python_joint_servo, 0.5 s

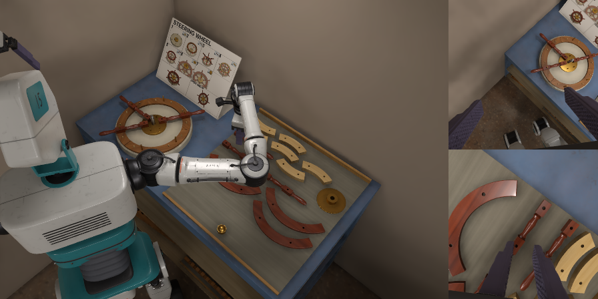R joints 91 118 -83 104 -88 97 -65, 208 -616 128, 1 0 -100, 78 -62 1, 30. L joints 142 19 -84 66 -55 106 -131, 417 51 529, 27 -25 -93, -23 -95 19, 128. Torso joints 362. Base. Camera -639 -185 1311, 55 -24 -80, -39 -92 0
right.servo_j([1.591, 2.058, -1.454, 1.810, -1.542, 1.695, -1.143])
right.gripper.move(0.030)
left.servo_j([2.474, 0.328, -1.471, 1.157, -0.961, 1.844, -2.282])
left.gripper.move(0.128)
torso.move(0.362)
base.move(0.000, 0.000, 0.000)

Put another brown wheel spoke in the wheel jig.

right.servo_j([1.596, 2.329, -1.458, 1.680, -1.575, 1.699, -1.270])
